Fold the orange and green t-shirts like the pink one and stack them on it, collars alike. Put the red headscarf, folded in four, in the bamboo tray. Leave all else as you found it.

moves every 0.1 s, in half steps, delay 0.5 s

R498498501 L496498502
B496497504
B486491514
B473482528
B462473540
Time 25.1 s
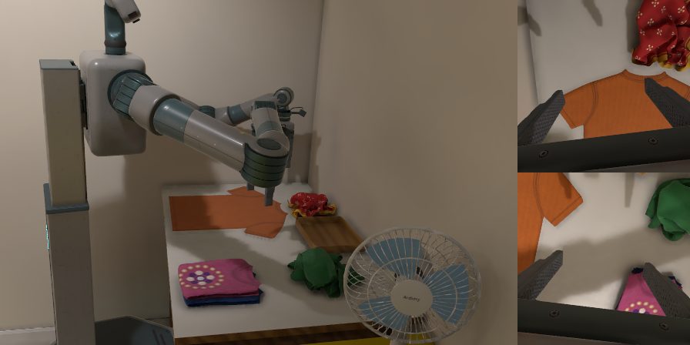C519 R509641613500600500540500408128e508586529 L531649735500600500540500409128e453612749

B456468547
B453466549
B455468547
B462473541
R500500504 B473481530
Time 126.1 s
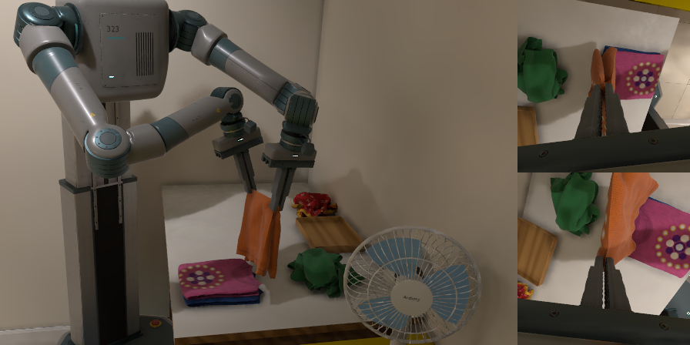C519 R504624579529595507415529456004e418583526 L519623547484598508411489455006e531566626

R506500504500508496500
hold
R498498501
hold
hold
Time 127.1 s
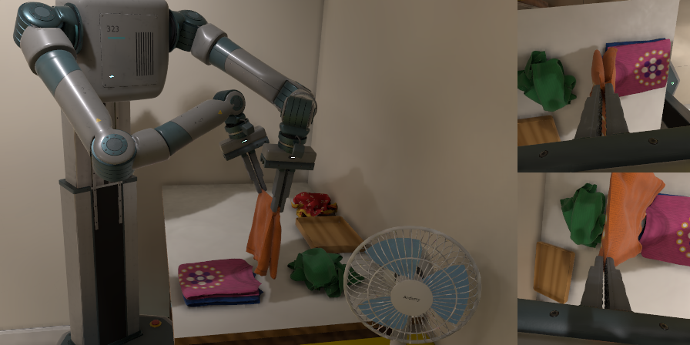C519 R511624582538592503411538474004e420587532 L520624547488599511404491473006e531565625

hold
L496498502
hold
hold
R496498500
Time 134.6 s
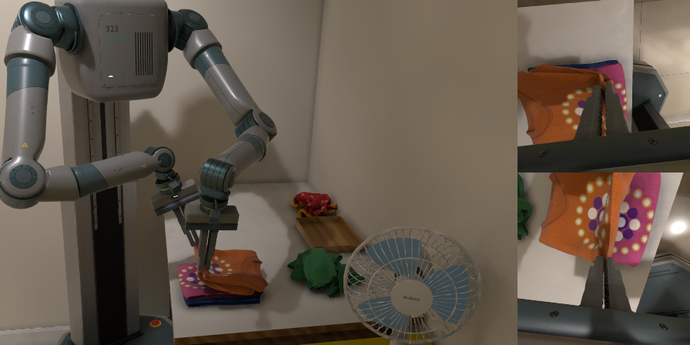C519 R464664569538593503411537474004e367604521 L473663535488599511404492473006e502587609

R484526499 L483526497
R484526499 L486526498
R484528499 L484526499
R487526500 L487524500
R489518501 L489518501
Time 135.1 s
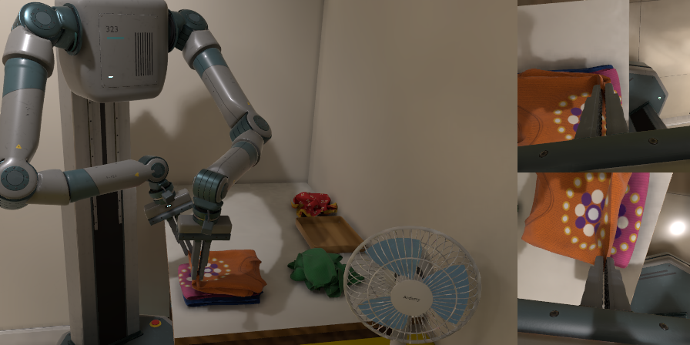C519 R460670568538593503411537474004e363605521 L469670534488599511404492473006e499589607

hold
hold
hold
hold
hold
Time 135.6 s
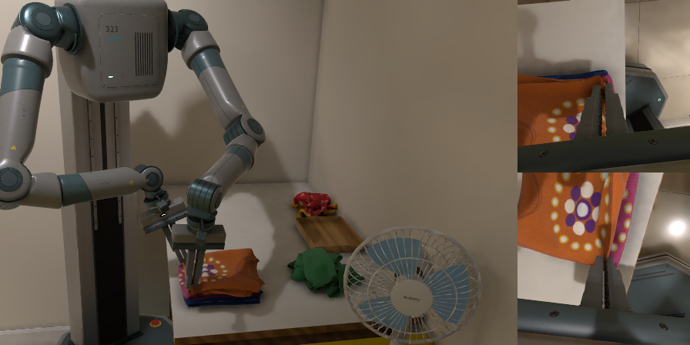C519 R458676567538592503411538474004e359606522 L466675533488599511404492473006e495591606

hold
R496498502 L499498503
R496494502499500503510 L499492503500500500510
R496492500499500503505 L498492501
R496492500500500500507 L496492502
R496492500500500500500 L495492502
R492496501500500500514 L492494501498500501508
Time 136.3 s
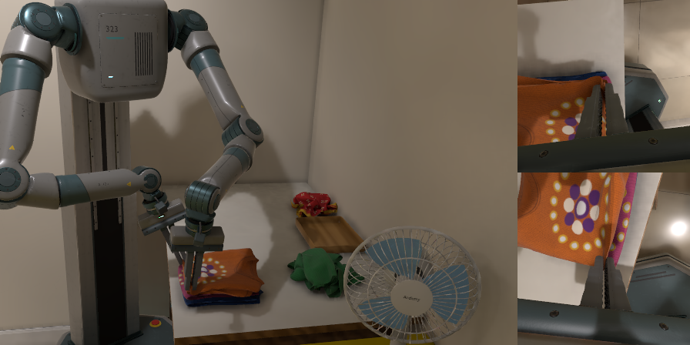C519 R457676567539592503411538474004e358606522 L466676533489599511404492473006e494591606

R490496502 L489496501
R487498501500500500508 L487496500499500503508
R487496500 L487496500
R487498500e493492490 L487496500500500500500
R488496499 L487496501
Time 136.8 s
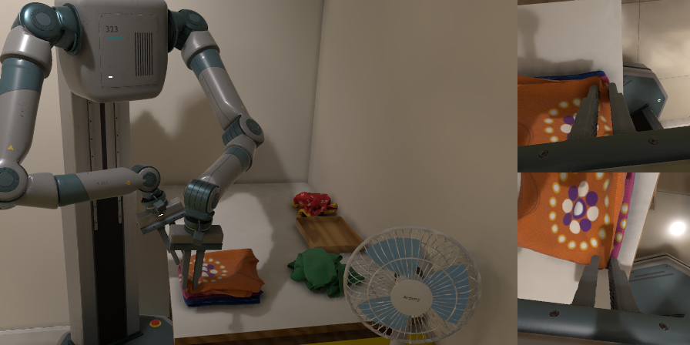C519 R456675566538592503411538474024e358605522 L465675533489599511404492473024e495591606

R489494501 L487494501
R491492500 L489492501
R489492501 L489490501
R489490501 L491490500
R489488501 L491488500
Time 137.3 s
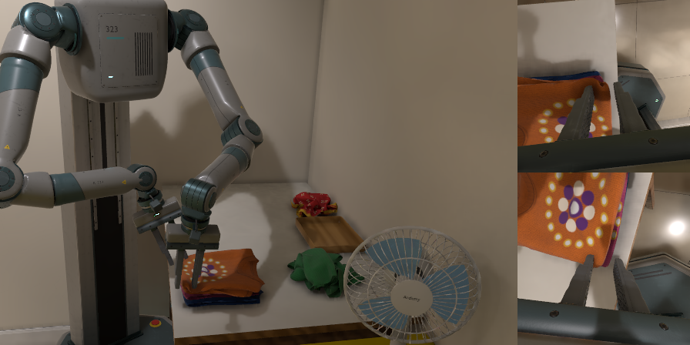C519 R453675566538592503411538474032e355604520 L462674532488599511404491473032e493591605

R489486501 L489486501
R488486499 L487484501
R487484500 L487482501
R487478500 L487478500
R487470501 L487470500
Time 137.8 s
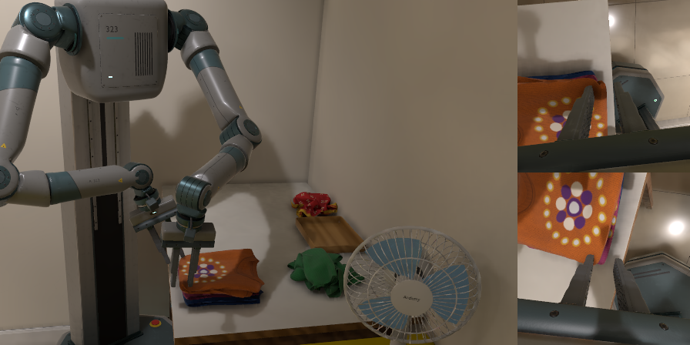C519 R451673566538592503411538474032e353603519 L460673532488599511404491473032e493591604

R487466500500500500503 L487464500500500500503
R487458500 L487458500500500500503
R486454498 L487454500
R487448500e502480479 L485448500
R487450500 L487448500
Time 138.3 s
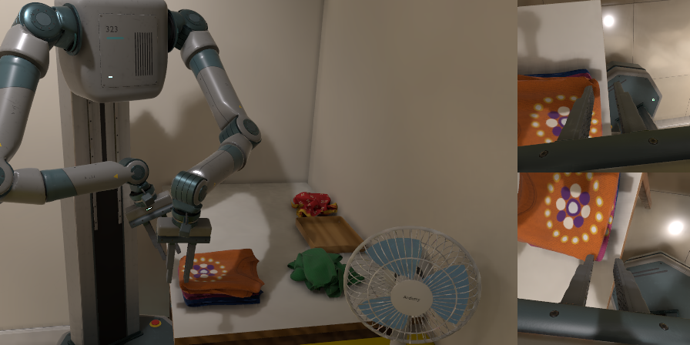C519 R448669565538592503411538474032e351602518 L457669531488599511404491473032e493590604

R490464502 L490462502
R495482502
hold
L501498502
L501498502
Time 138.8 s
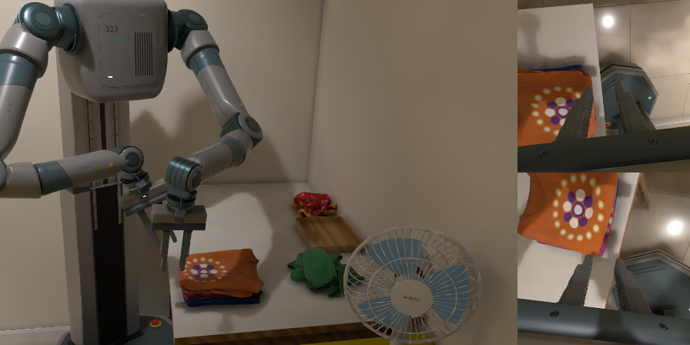C519 R445659564539592504411538474035e350599515 L454659530488599511404492473035e494588602

hold
hold
L500498504
R502498504
hold
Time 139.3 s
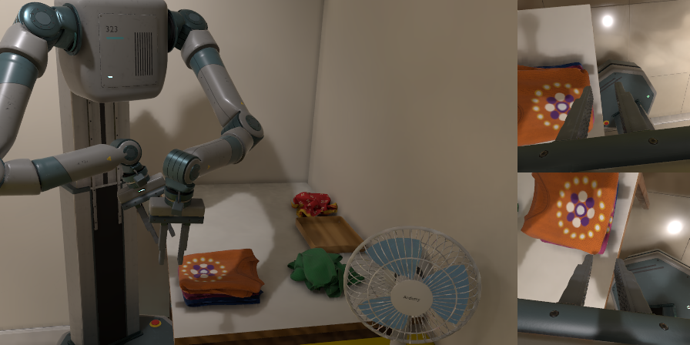C519 R445657564538592504411538474035e350598514 L454656530488599511404491473035e494587602

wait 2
R496494495496498502500 L520484504499500498503
R492490488495496502503 L539468504498500496504e532478503
R489486481494494505500 L557454505498500495500
R491486480494494505500 L561452508496500495503
R489486481494494505500 L560452510496500495500
R488486479493494503500 L560454512498500495500
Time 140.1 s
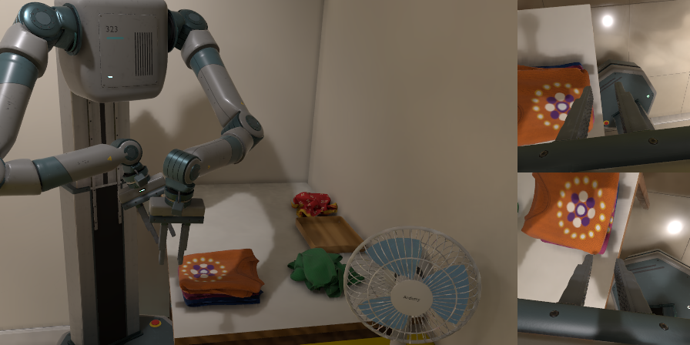C519 R445657564538592503411538474035e350598514 L454656530488599511404492473037e495587602

R487486477494494505500 L560458512497500493500
R487488475494494505503 L561462514497500493505
R487490475494494505500 L564468515497498493500
R488490475493492503500 L566472514498498495500
R487490477494490505500 L567480516498500495500
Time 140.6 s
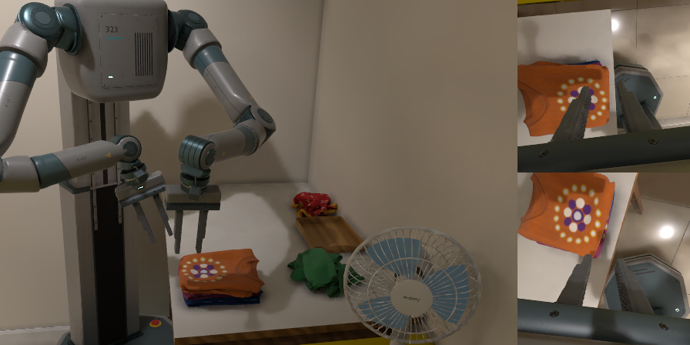C519 R443654559535594500411533468038e350595510 L467646532492599508404495473042e505581605

R487490475494486505500e500470476 L567486516498500495503
R488490475492484506500e502468475 L567492518498500495500
R488490473492484506500e500468476 L570494519498498495500
R488492473492484506500 L571498521499496494500
R487492471492484506500 L572498522499496494500
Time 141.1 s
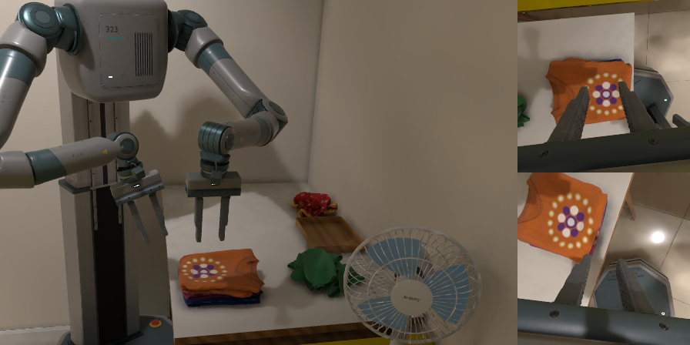C519 R440652553532595498412529462041e349591507 L481640534497600506404499473047e513577610

R485492472492482506500 L571498525499496494500
R486492469492482506500 L572498529498496495504
R484492470492482506500 L572498529
R486492469492484506500 L573498530500496496500
R487492471492484506500 L574498532500498496500
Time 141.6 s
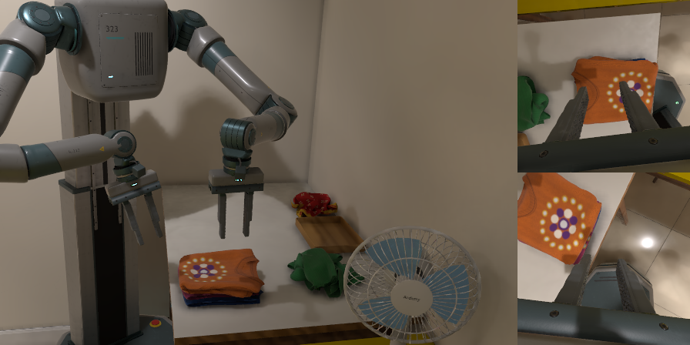C519 R437650547528596496416523450041e348584502 L496639538501600505404503471050e520575616

R486492469493484508500 L575498534499496494500e530482532
R485492467493484508500 L578498537
R485494467492484506500 L576498538498496495503
R485494467492482506500 L577498540498496495500
R484494465492482506500 L578498541499496494500
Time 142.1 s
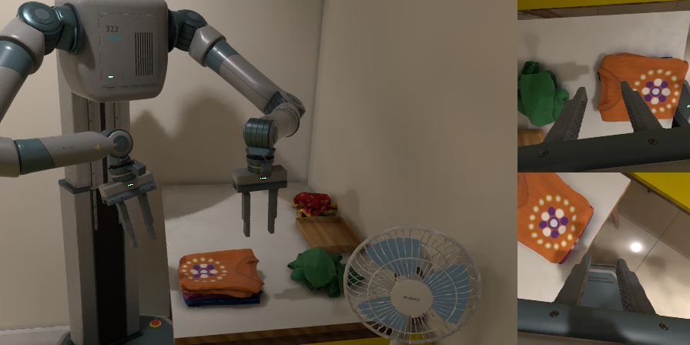C519 R434649540525597494423516438041e346579498 L512639543505600504405506469054e526573624

R484494465492482506500 L581498542499496494500
R485494463492484506500e493470485 L581498542
R485494463492484506500e493470485 L582498544498498495500
R484496461492484506500e492472486 L582498546499498494503
R483496464492482506500e491476489 L583498548499496494500
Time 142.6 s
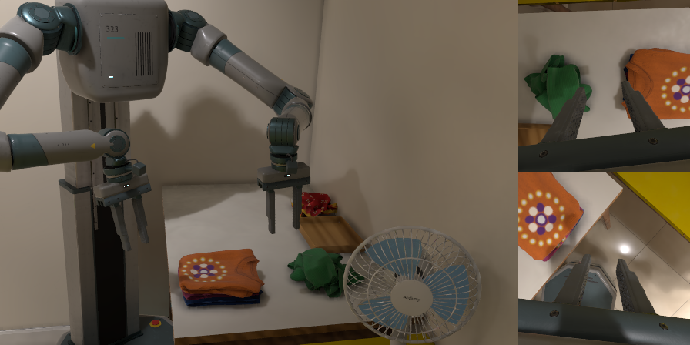C519 R431648532521597491431508428041e344573495 L529639551508600503406509466057e533570634

R484496465492484506500 L580498545
R488496475 L557498533498498496500
hold
L505498506
hold
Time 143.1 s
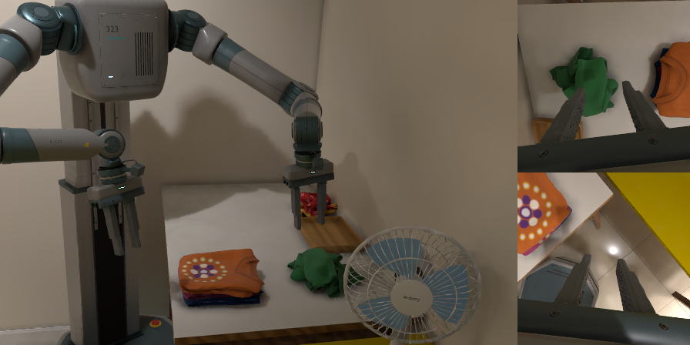C519 R428647524518598487441501419041e342567493 L547639561512599503407512464060e538567644

hold
hold
hold
hold
hold
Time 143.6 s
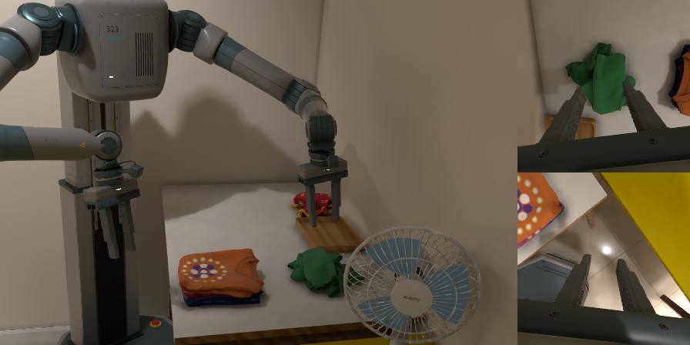C519 R427647520517598486445498417041e340566492 L555639565513599503408513463060e539566648

R496498502 L497498499
R496498502500498500500
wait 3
L507510501501508502496
L513522499500514504493
L519534498501520506500
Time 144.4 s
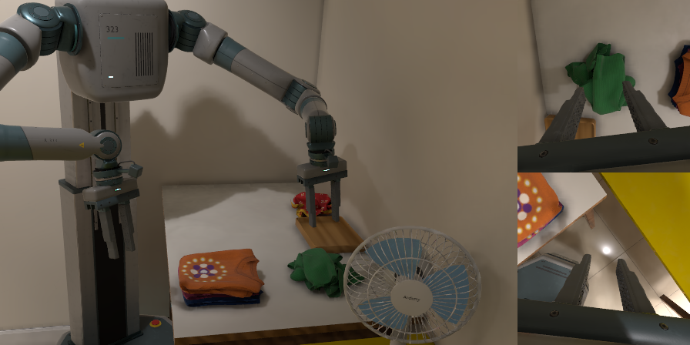C519 R426647520517598486445498416041e340565492 L555639565514599503408514463060e539566648

L519536498501522506497
L521536497500524504500
L521534497500524504497
L521534497500522504500
L519534498500522504497
L519536498500522504500
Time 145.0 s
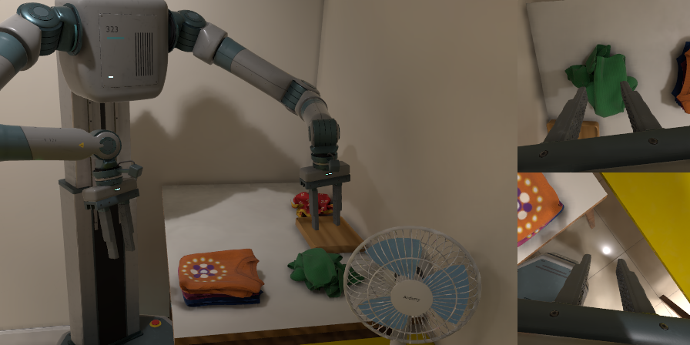C519 R426647520517598486445498416041e340565492 L557643564511599502405511471050e538567647

L519536498500524504497
L521536497500522504500
L521534497500522504497
L521534497498522505500
L521534497500524504496
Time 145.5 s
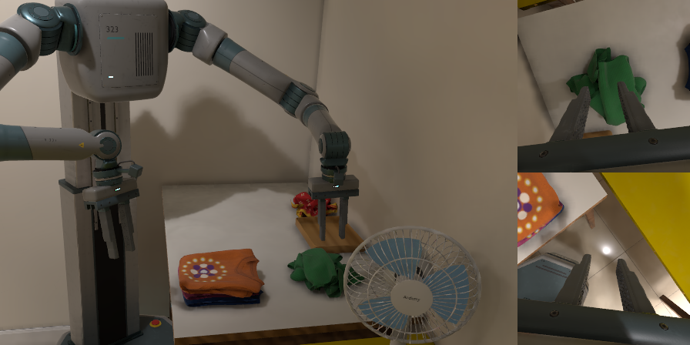C519 R426647520517598486445498416041e340565492 L562651563507600501401507489044e537569644

L519536498500524504500
L516532497500522504500
L513522500499514503500
hold
L501500502
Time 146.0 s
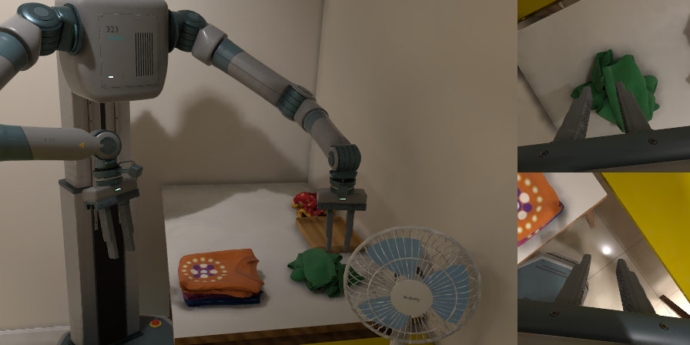C519 R426647520517598486445498416041e340565492 L566659562503600500400503504038e535570640

hold
hold
L501506506500502500503
L501514508500502500504
L502522510500504500500
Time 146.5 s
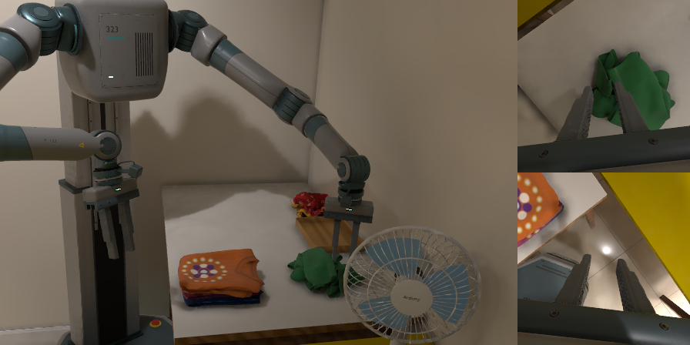C519 R426647520517598486445498416041e340565492 L570665561500600500402500518034e532571634

L501522508
L501522508500504500500
L501520506
L500520504
L499518503
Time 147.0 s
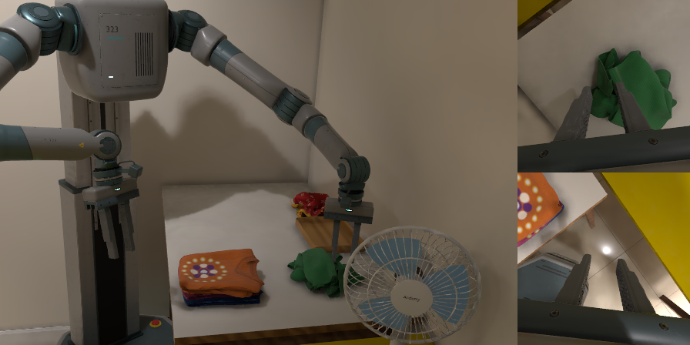C519 R426647520517598486445498416041e340565492 L570667562500600500402500519038e531572633

L497520503
L497518503
L497520503
L499518503
L499520503
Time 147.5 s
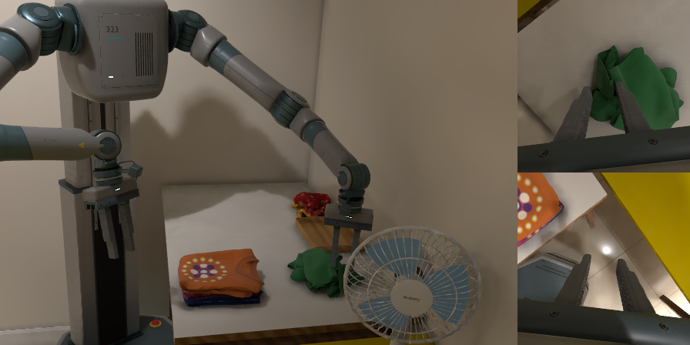C519 R426647520517598486445498416041e340565492 L571672563500600500402500521038e529574631

L497518503
L497512503
hold
hold
hold
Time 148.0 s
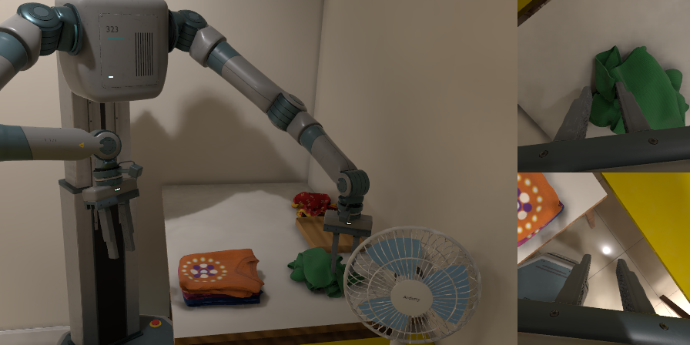C519 R426647520517598486445498416041e340565492 L571677563500600500402500521038e526576628

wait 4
L495496504
L491496504
L489496505
L489496505500502500493
L491496504
L491496504500500500494
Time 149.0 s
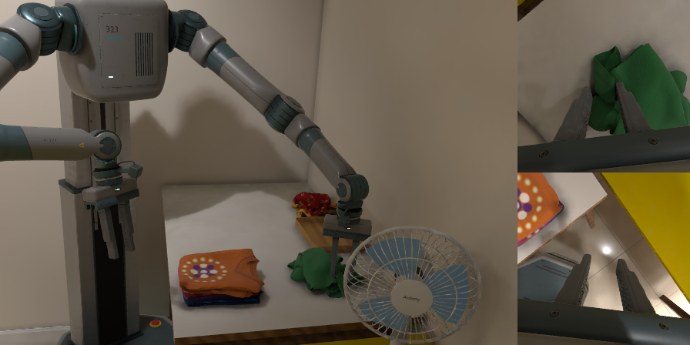C519 R426647520517598486445498416041e340565492 L571679563500600500402500521038e525576627

L491498504
L489498505500500500490
L488498503500500500490e500496500
L489496505500500500497e503496501
L491496504e502496499
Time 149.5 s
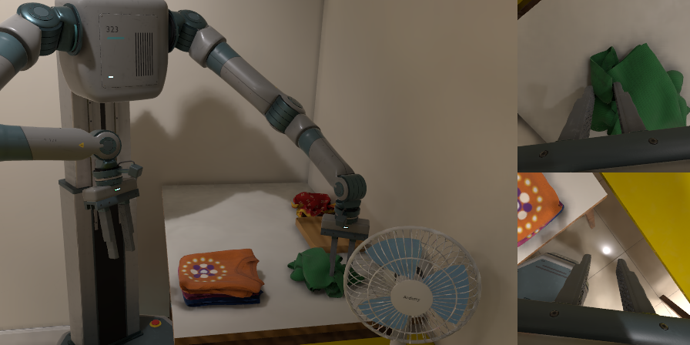C519 R426647520517598486445498416041e340565492 L569679563500600500402500522025e526577629

L492496506
hold
hold
hold
L498498501500500500495
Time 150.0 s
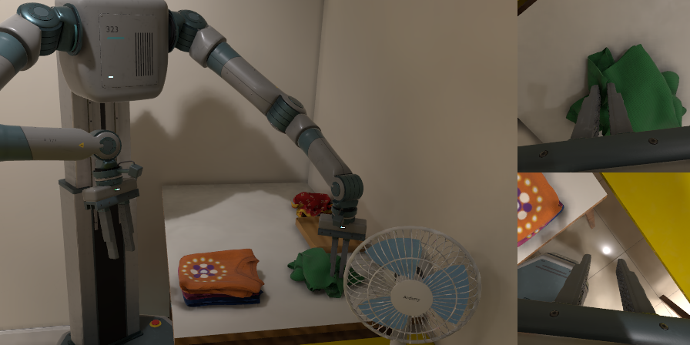C519 R426647520517598486445498416041e340565492 L567679564500600500402500521012e527577631

hold
hold
L499496503500500500504
L497496503498500501495
hold
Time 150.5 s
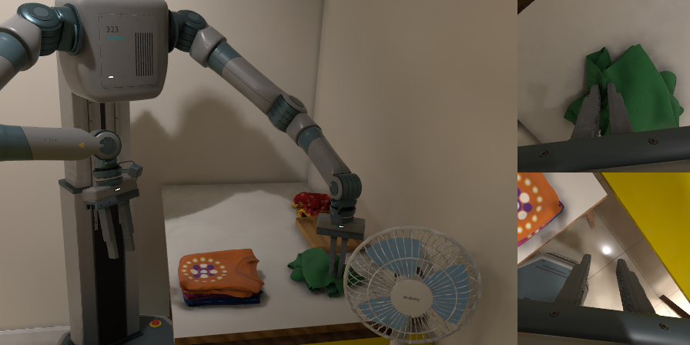C519 R426647520517598486445498416041e340565492 L566679564500600500402500521011e528577632

hold
L498498501
hold
L498498501
hold
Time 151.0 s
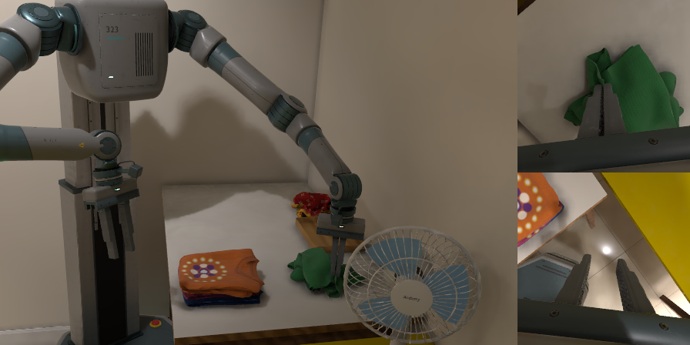C519 R426647520517598486445498416041e340565492 L566679564500600500402500521002e528577632

hold
L495486504499498498500
L494474507498498496500
L494462507496496495500
L494458507496496495500
L492454506495496498500
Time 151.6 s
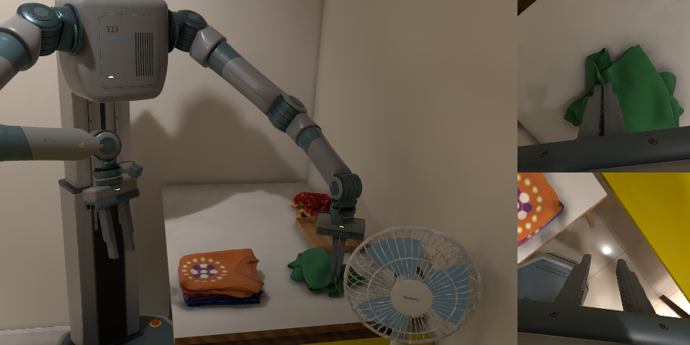C519 R426647520517598486445498416041e340565492 L566679564499600500402499521002e528577632

L491452504497496497500
L493448503497496497500
L491448504496494495500
L492446506
L491444504494494496500
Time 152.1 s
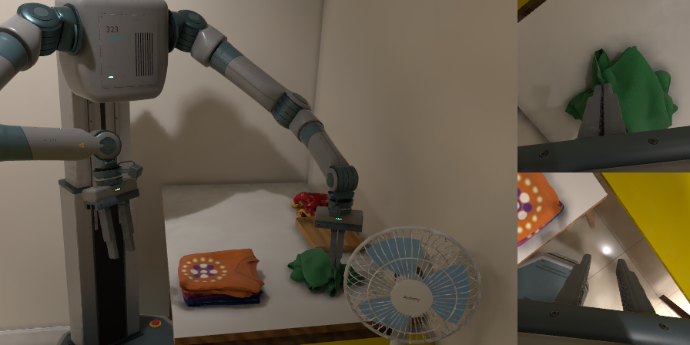C519 R426647520517598486445498416041e340565492 L565672565503600497402503519002e532575641

L491440504491494495500
L491436504488492492500
L488432503487490491500e519476542
L488428503487488491500
L486426504487488491500
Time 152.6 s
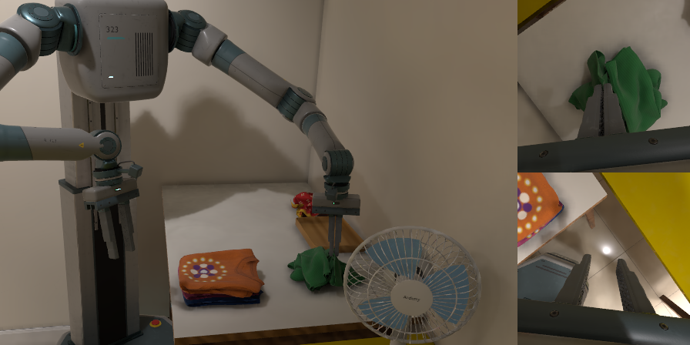C519 R426647520517598486445498416041e340565492 L564661565506600494401507515002e536572648

L486424504487488491500
L487422501487490491500
L490420502487490491500
L492420501487490491500
L495424502487488491500
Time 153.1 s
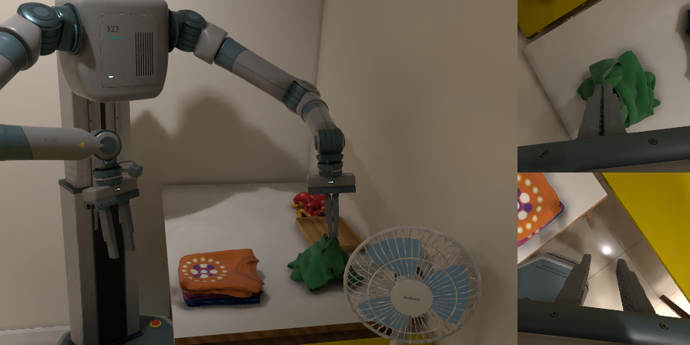C519 R426647520517598486445498416041e340565492 L562646566514598486401515506002e541567659

L494446501490492493500
L496472502
hold
hold
hold
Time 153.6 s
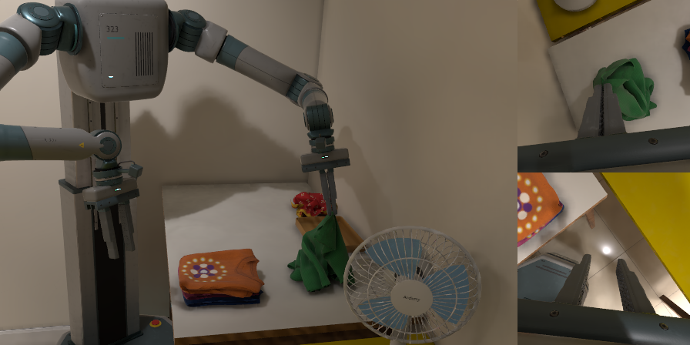C519 R426647520517598486445498416041e340565492 L560630566523595477403522496002e543562666

hold
hold
hold
hold
hold
